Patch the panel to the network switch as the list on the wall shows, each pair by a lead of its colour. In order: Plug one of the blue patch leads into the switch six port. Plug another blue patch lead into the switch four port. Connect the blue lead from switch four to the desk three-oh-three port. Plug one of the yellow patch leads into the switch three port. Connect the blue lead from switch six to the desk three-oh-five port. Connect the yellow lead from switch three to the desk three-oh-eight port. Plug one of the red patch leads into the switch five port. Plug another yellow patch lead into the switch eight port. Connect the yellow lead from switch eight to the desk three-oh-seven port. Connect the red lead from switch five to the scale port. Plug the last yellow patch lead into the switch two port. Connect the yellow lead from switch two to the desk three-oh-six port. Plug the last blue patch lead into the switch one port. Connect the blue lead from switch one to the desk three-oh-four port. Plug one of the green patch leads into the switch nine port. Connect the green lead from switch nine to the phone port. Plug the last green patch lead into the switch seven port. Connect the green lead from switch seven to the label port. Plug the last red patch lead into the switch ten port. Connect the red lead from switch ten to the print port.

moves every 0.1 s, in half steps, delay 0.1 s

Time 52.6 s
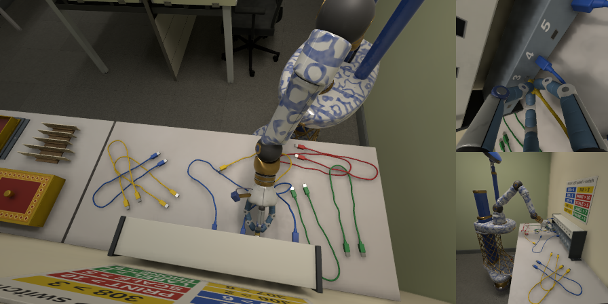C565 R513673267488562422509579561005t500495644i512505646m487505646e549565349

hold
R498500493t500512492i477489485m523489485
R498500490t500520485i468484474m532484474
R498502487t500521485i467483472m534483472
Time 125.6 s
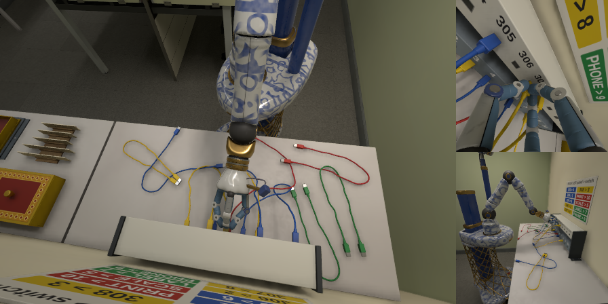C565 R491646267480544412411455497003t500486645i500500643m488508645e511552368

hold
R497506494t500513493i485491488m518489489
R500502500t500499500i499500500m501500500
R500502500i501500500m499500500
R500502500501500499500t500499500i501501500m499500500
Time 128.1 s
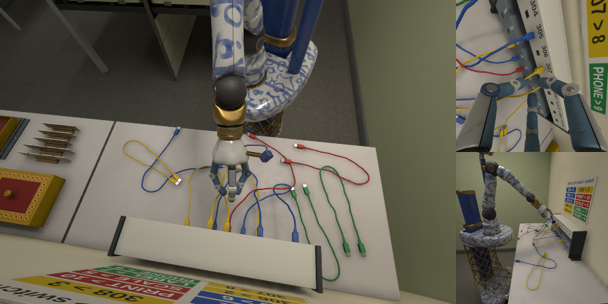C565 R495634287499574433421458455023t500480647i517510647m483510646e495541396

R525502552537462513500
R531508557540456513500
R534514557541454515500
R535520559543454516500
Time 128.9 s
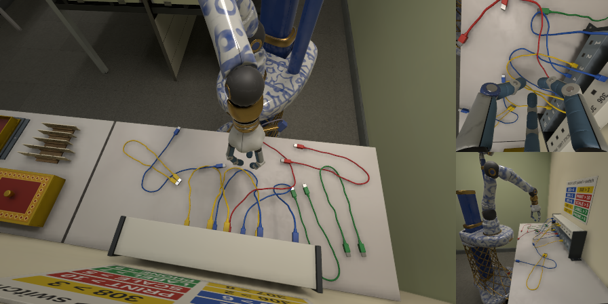C565 R508642314503599488479489403023t500480647i517510647m483510646e481546391

R538540559540452516500e490530435
R538544559540452516500e496534429
R537546557539452518500e507536426
R538548559539452518500
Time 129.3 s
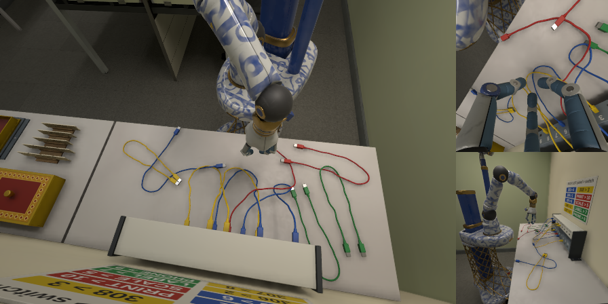C565 R515650326492599514511514402023t500480647i517510647m483510646e480551381

R537552560539454518500
R535556559537454519500
R534556557536454518500
R529560553537454519500
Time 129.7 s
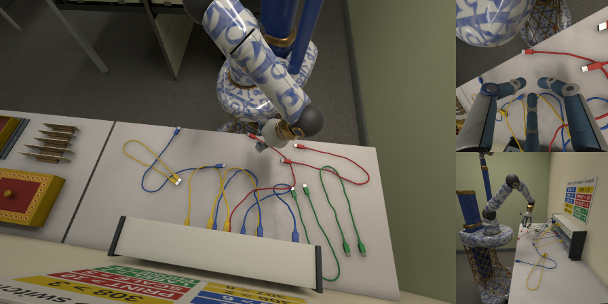C565 R522662340469589534540544420023t500480647i517510647m483510646e486560363

R522566549539456520500e558582414
R511572538536460520500e555590422
R498572526530466518500
R493556516523474514500
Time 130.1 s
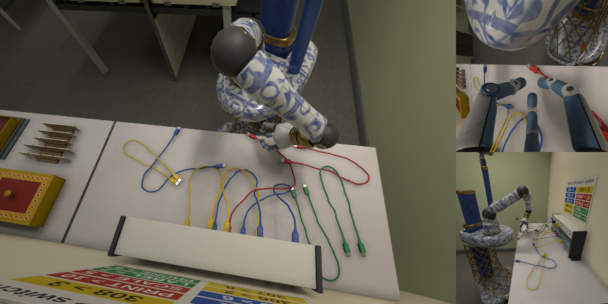C565 R525676350444571543553570452023t500480647i517510647m483510646e498578345

R493536507514484508500
R496516504506494503500
R499504501
hold
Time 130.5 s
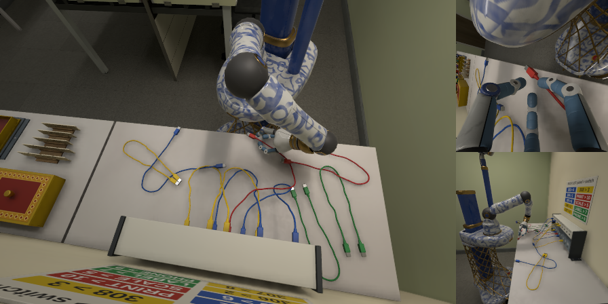C565 R524683351436564543553577464023t500480647i517510647m483510646e505588339

hold
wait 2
R487504510500498500500
R478510520
R474512525
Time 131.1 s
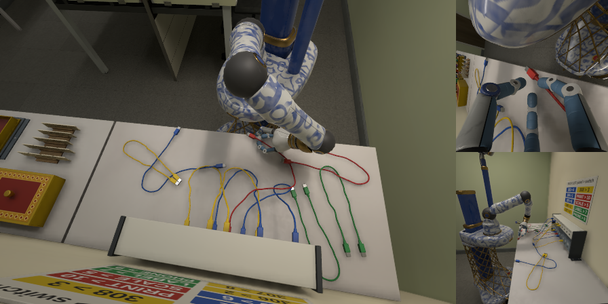C565 R522684353436564543553577464023t500480647i517510647m483510646e504588339

R472514523
R481516517e483510498
R487516510500498500500e490514496
R493516504
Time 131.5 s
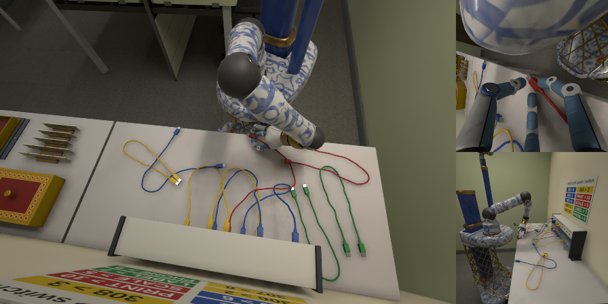C565 R517687357436564542553577464023t500480647i517510647m483510646e501588339

R496514502
Rm499501501
R499506501
Rt500505500i496501501m502501502
Ri496501501
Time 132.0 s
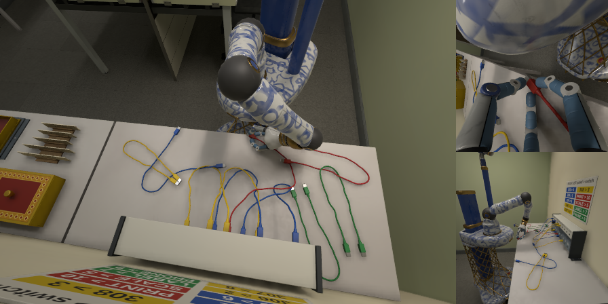C565 R516689357436564542554577465020t500480647i516506646m484506645e501590338

Rt500505500i496501501m504501501
Rt500505500i499503501m500503501
Rt500505500
R497502500t500505500
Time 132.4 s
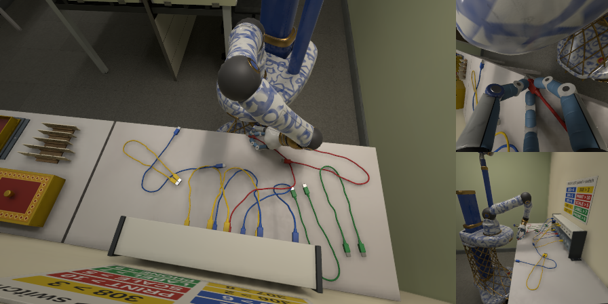C565 R516689357436564542554577465013t500487647i514504646m486505646e501590338

Rt500505500
Rt500501499i497502499m502502500
Rt500504498i492499497m506499498
Rt500507495i488496494m511497495
Rt500509495i486495493m513495494
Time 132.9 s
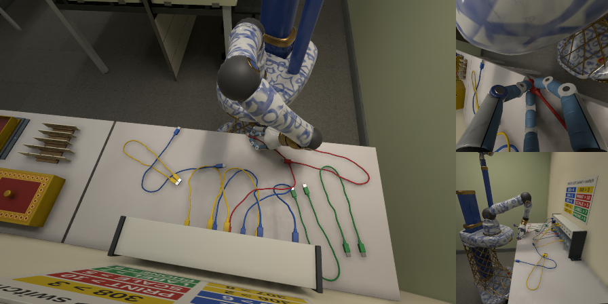C565 R516689357436564542553577465008t500492646i513504646m487505646e501590338

hold
R500498500m512496494
R500488500
R500478500
R500474500t500505497i486495493
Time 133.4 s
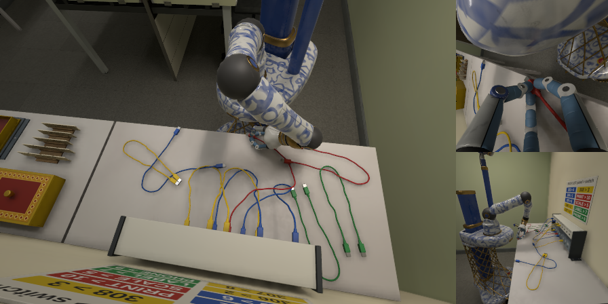C565 R516687357436564542554577465007t500493645i513504646m487505646e500589339

R500474500m513496493
R500478500
R500484500i486496493
Rt500505498
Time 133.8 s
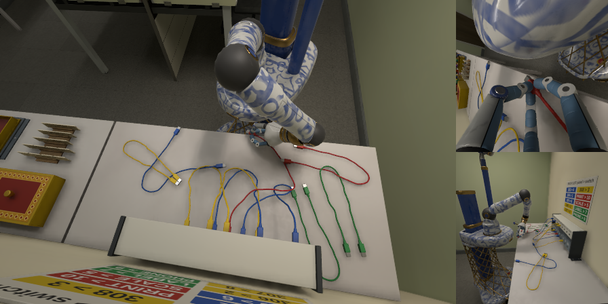C565 R516682357436564542554577465007t500493645i513504646m487505646e500584341

hold
hold
R500480500500480500500t500509495i481493489m518493489
R499460499500460500500i480492488m519493488e516466515
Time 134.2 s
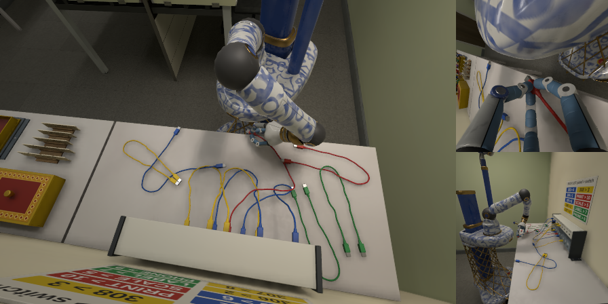C565 R516680357433564538556577468007t500493645i513505646m487505645e501582342

R484452485498452493500t500509495m520493488e495450528
R465450464497450486500i479492488e466434547
R448446444497448480500e438424571
R439444433497446475500e417420595
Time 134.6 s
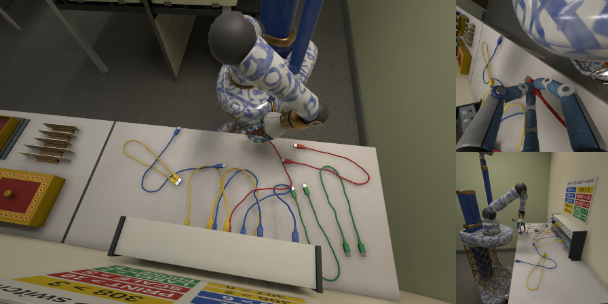C565 R509669349431572510572569491006t500494645i513505646m487505645e493568353

R435446432499446475500e412428609
R434446431502446477500e417442615
R433448428504444484500e429460609
R432452426503444491500e438478596
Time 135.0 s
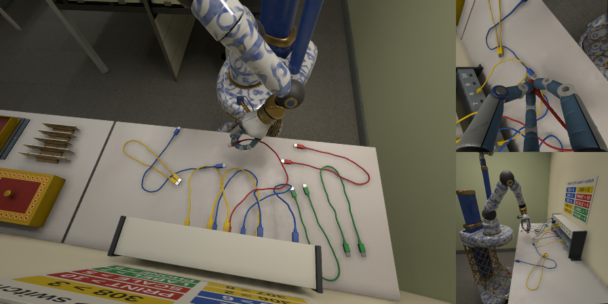C565 R496659334445583488580556520006t500494645i513504646m487505645e479557372

R432456424499444499500e446490579
R431458422494444506500e453498566
R431462422490446513500e459504555
R432466421483446517500e461510549
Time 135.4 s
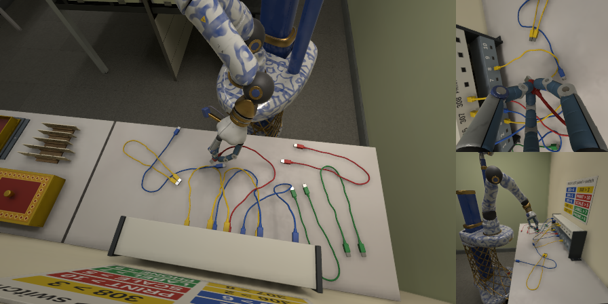C565 R480648315455581462561559553006t500494645i513504646m487505645e465554392

R430472419476444519500e454518548
R432476421472444520500t500508496i478493487m521494488e446530545
R439484425473450516500e438544535
R448496428476454510500
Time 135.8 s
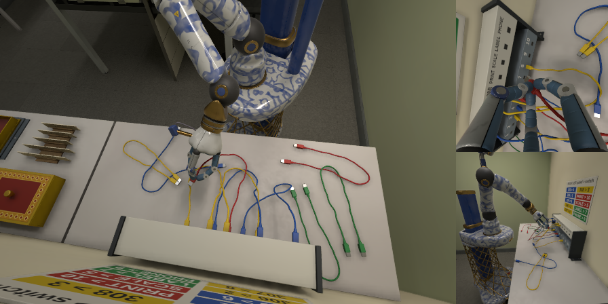C565 R467643299464568436531574560006t500494645i513505646m488505645e457558400

R460512431482460505500
R475526437490466502500t500507496i479493488
R486528451494476500500
R495522468496484499500
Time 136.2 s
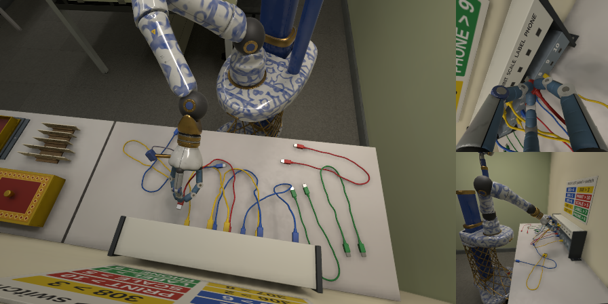C565 R459645284482559422511581558006t500494645i513505646m488505645e446569401

R498514484499492499500
hold
hold
R500500500
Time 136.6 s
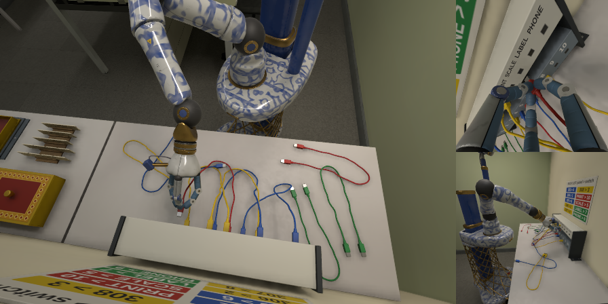C565 R459647281486558420508581558006t500494645i513505646m488505645e443573399

R500500497i478493487m521495488
R498496487500500497500
R495494479498500496500i478494487
R497496477
R497498480499500499500t500506497
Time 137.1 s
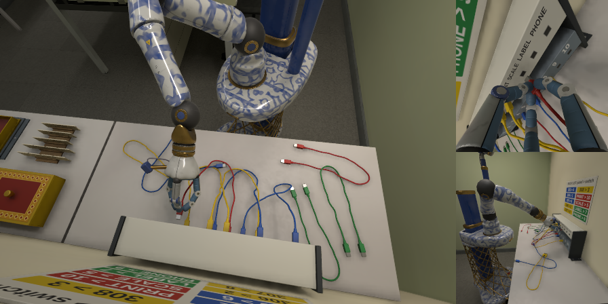C565 R459647279487558420509581557006t500494645i513505646m488505645e444573398

R498498482
R497498486
R498500493
hold
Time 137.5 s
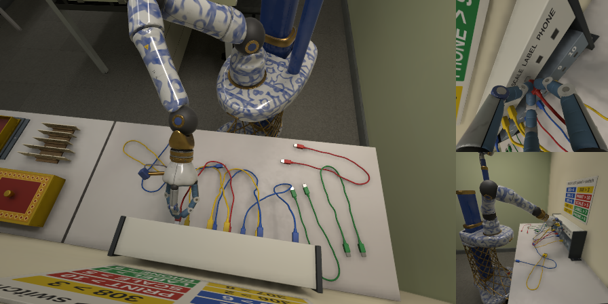C565 R458647275487558419510582557006t500494645i512505646m488505645e444574395

R500500497
hold
hold
R498500493t500508495i473491482m526492483
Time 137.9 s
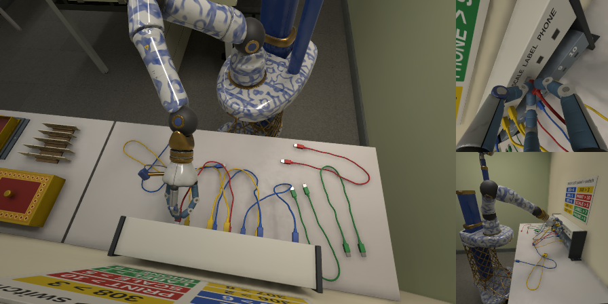C565 R458647274487558419510582557006t500494645i512505646m488506645e444574395

R497502486t500517489i465486471m534486472
R498506482t500518488i463485469m536485470
R498506479
R497506480i463485469m536485470
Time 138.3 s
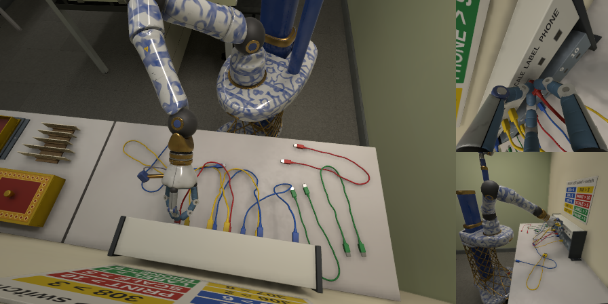C565 R458647273487558419510582557004t500496644i512505645m488505645e445574392

R495504487t500521485i467483473m532483474
hold
R497506489
hold
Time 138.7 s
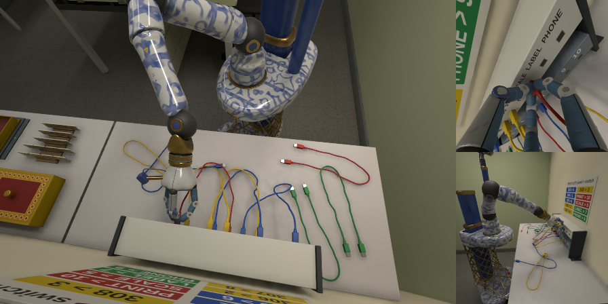C565 R458646272487558419510582557004t500497643i512505645m488505645e445574392

hold
R498504493t500511493i481490488m518491489
R500502497t500499500i499500500m501500500
R500500497i500501500m499500500
R500500497t500499500i501501500m499501500
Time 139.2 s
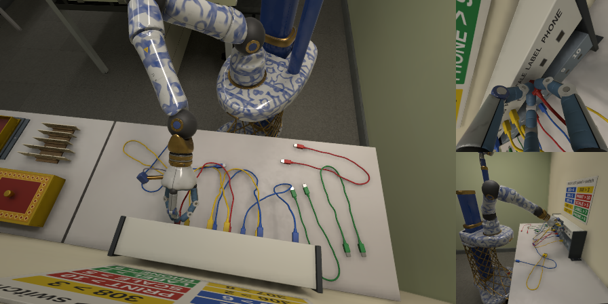C565 R458646272487558419510582557007t500495644i514506646m486506646e445574393

R502500504t500498500m499501500e496502504
R502496513t500497500i501501500m499501500e496500513
R502494518t500489501i504504500m496504500e499496516
R502494518t500489502i505505500m495504500e499492516
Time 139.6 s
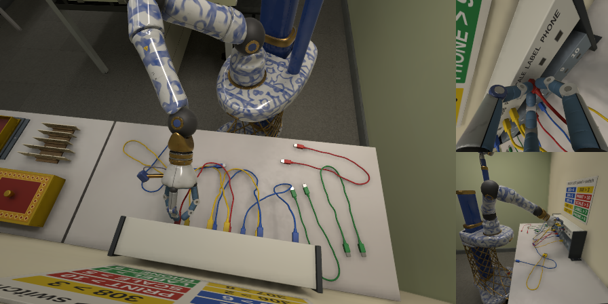C565 R458646274487558419510582557013t500491644i516507646m484508646e445573395

R502496510t500491503i503503501m497503501e500496508
Rt500495502i500501501m499501501e500500503
Rm502500501
hold
R500498503
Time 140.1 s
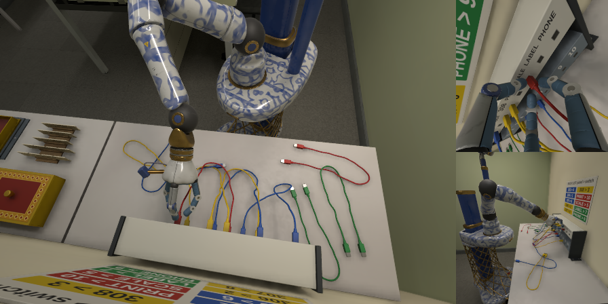C565 R458645276487558419510582557024t500481647i518510647m482510647e444573396

R502486516501502499500
R503472528501502496500
R505460538498506484500
R504456545497514469500
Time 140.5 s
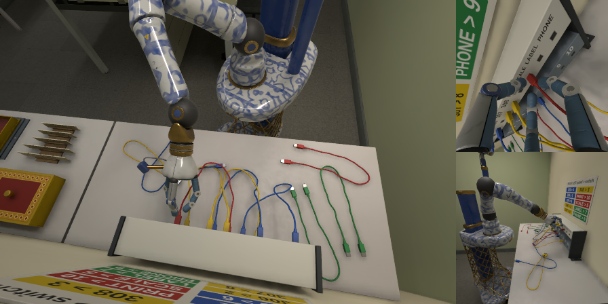C565 R459642279488558420512581557024t500481647i518510647m483510647e447569399

R500462550496520455500
R495474548496524446500e508482563
R485488544499526441500e507488554
R478504540502526441500e507492542
